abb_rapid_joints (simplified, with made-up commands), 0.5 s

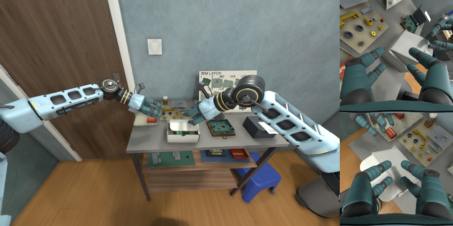R joints 74 40 -55 110 -98 73 -84, 512 -27 137, 36 60 -72, 86 -52 0, 16, tips 19 -16 131, 19 16 131, -19 16 131, -19 -16 131. L joints 105 55 -105 89 -32 52 -109, 554 122 111, 16 -82 -54, -61 -52 60, 45, tips 19 31 131, 19 -30 131, -19 -30 131, -19 31 131. Torso joints 451. Base. Camera 139 11 429, 79 10 -61, 13 -99 0
T_ROB_R: MoveAbsJ [74.4,39.7,-54.9,109.6,-98.3,73.3,-84.1], v10, fine, tool0;
T_ROB_R: g_MoveTo 16.5;
T_ROB_R: Set_thumb [18.6,-16.4,131.1];
T_ROB_R: Set_index [18.6,16.2,131.0];
T_ROB_R: Set_middle [-18.6,15.8,130.9];
T_ROB_R: Set_ring [-18.6,-16.2,131.2];
T_ROB_L: MoveAbsJ [105.1,54.9,-105.4,89.2,-31.8,52.3,-109.3], v10, fine, tool0;
T_ROB_L: g_MoveTo 44.8;
T_ROB_L: Set_thumb [18.6,30.6,131.2];
T_ROB_L: Set_index [18.6,-30.4,131.3];
T_ROB_L: Set_middle [-18.6,-30.4,130.9];
T_ROB_L: Set_ring [-18.6,30.6,131.0];
Set_torso [450.6];
Set_base [0.0,0.0,0.0];

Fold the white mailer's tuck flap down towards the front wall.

T_ROB_R: MoveAbsJ [74.3,39.7,-55.0,109.7,-98.5,73.2,-84.1], v10, fine, tool0;
T_ROB_R: g_MoveTo 16.2;
T_ROB_R: Set_thumb [18.7,-16.2,131.4];
T_ROB_R: Set_index [18.6,16.1,131.0];
T_ROB_R: Set_middle [-18.6,15.9,130.9];
T_ROB_R: Set_ring [-18.6,-16.8,131.8];
T_ROB_L: MoveAbsJ [95.2,42.0,-100.4,75.1,-18.5,51.3,-116.9], v150, fine, tool0;
T_ROB_L: g_MoveTo 45.0;
T_ROB_L: Set_thumb [18.6,31.0,131.0];
T_ROB_L: Set_index [18.6,-30.8,131.2];
T_ROB_L: Set_middle [-18.6,-30.6,130.8];
T_ROB_L: Set_ring [-18.6,30.8,130.9];
